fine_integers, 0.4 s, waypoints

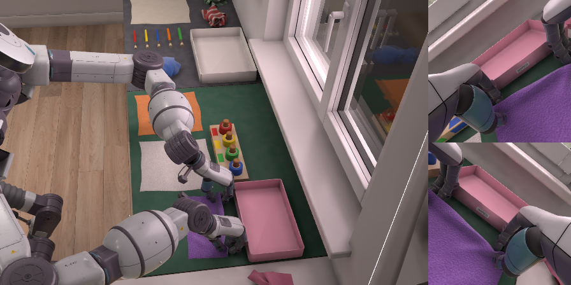R 812 -314 20, 1 0 -100, 98 22 1, 7, tips 22 45 152, 30 71 153, 6 74 153. L 798 -123 20, 1 0 -100, -100 0 -1, 8, tips 22 -45 152, 30 -75 154, 6 -72 154. Base. Camera 675 -1175 1287, 7 72 -69, 100 -6 4
81222,-31388,2025,19609,24436,145,703,2232,4525,15161,2992,7102,15330,584,7434,15340,79787,-12285,2030,-22191,22137,-116,792,2190,-4509,15205,2981,-7469,15363,578,-7213,15414,0,0,0

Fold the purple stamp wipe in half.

81239,-31395,2003,19608,24432,151,912,2168,4316,15281,2942,7169,15395,585,7322,15467,79788,-12293,2018,-22192,22140,-115,992,2171,-4369,15302,2981,-7460,15462,580,-7210,15446,-3,-2,0
